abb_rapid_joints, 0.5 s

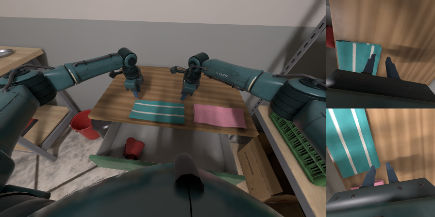R joints 82 11 -90 59 -97 70 -42, 605 -19 869, 18 18 -97, 98 0 18, 30. L joints 79 36 -84 75 75 -80 -50, 589 223 869, 17 1 -99, 99 0 17, 30. Torso joints 366. Base. Camera 108 12 1293, 67 10 -73, 15 -99 0
T_ROB_R: MoveAbsJ [82.3,10.8,-90.3,59.3,-96.7,70.0,-42.1], vmax, fine, tool0;
T_ROB_R: g_MoveTo 29.9;
T_ROB_L: MoveAbsJ [78.9,35.6,-84.0,74.6,75.1,-80.0,-50.5], vmax, fine, tool0;
T_ROB_L: g_MoveTo 29.9;
Set_torso [365.7];
Set_base [0.0,0.0,0.0];

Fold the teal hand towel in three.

T_ROB_R: MoveAbsJ [84.3,17.0,-89.7,72.8,-95.4,74.1,-35.3], vmax, fine, tool0;
T_ROB_L: MoveAbsJ [80.2,40.9,-82.5,83.6,77.6,-85.0,-47.5], vmax, fine, tool0;
Set_base [-0.1,0.0,0.0];
